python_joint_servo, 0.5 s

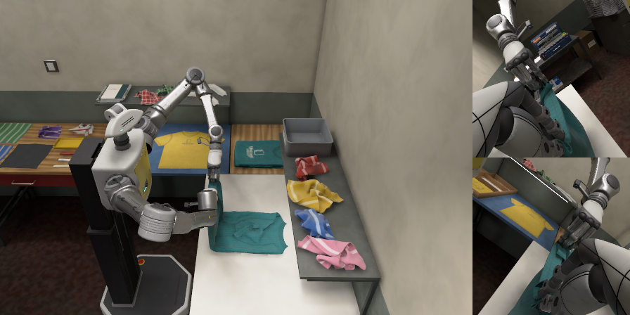R joints 108 76 -127 130 -21 19 96, 426 -106 299, 0 17 -98, 1 98 17, 0, tips 17 42 135, 26 54 136, 3 54 136, -11 51 131. L joints 112 72 -131 131 -10 15 87, 432 90 300, 0 -18 -98, -1 98 -18, 1, tips 16 -39 135, 27 -55 136, 10 -58 138, -11 -51 132. Torso joints 764. Base. Camera 568 -1290 1485, -1 80 -61, 100 1 0
right.servo_j([1.887, 1.322, -2.219, 2.263, -0.364, 0.326, 1.677])
right.gripper.move(0.000)
right.move_thumb(0.017, 0.042, 0.135)
right.move_index(0.026, 0.054, 0.136)
right.move_middle(0.003, 0.054, 0.136)
right.move_ring(-0.011, 0.051, 0.131)
left.servo_j([1.948, 1.259, -2.288, 2.282, -0.171, 0.265, 1.518])
left.gripper.move(0.001)
left.move_thumb(0.016, -0.039, 0.135)
left.move_index(0.027, -0.055, 0.136)
left.move_middle(0.010, -0.058, 0.138)
left.move_ring(-0.011, -0.051, 0.132)
torso.move(0.764)
base.move(0.000, 0.000, 0.000)

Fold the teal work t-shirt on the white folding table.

right.servo_j([1.767, 1.260, -2.124, 2.101, -0.281, 0.361, 1.606])
right.move_thumb(0.022, 0.077, 0.118)
right.move_index(0.020, 0.035, 0.127)
right.move_middle(0.005, 0.043, 0.130)
right.move_ring(-0.011, 0.051, 0.132)
left.servo_j([1.833, 1.201, -2.201, 2.114, -0.105, 0.314, 1.461])
left.gripper.move(0.000)
left.move_thumb(0.021, -0.075, 0.119)
left.move_index(0.020, -0.035, 0.126)
left.move_middle(0.006, -0.042, 0.130)
